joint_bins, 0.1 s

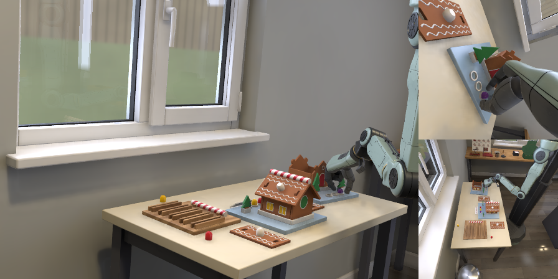R joints 83 -3 109 17 -63 -66, 185 -492 39, -23 -42 -88, 87 -49 1, 16, tips 20 32 149, 20 81 150, 8 52 87, -13 49 79. Torso joints 688. Base. Camera 524 1464 501, 8 -98 -17, -99 -9 8

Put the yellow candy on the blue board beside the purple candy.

128 129 133 127 122 130 37 128 128 128 128 128 128 129 128 129 128 128 128 128 128 128 128
